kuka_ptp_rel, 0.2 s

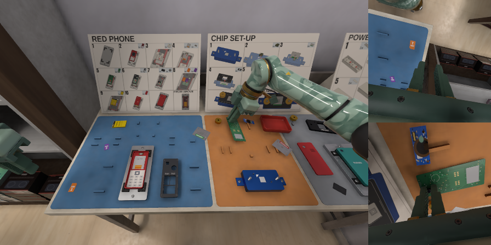R joints 80 35 -68 77 -129 105 93, 585 -189 22, -1 26 -97, -100 -5 0, 7. L joints 126 93 -108 136 135 -118 84, 330 379 114, 0 0 -100, -2 100 0, 20. Torso joints 266. Base. Head 0 48. Camera 175 0 447, 67 0 -74, 0 -100 0

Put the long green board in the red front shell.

R: PTP_REL {A1 0.03, A2 0.06, A3 0.02, A4 0.12, A5 0.01, A6 0.06, A7 0.05}
R: GRIP(5.9)
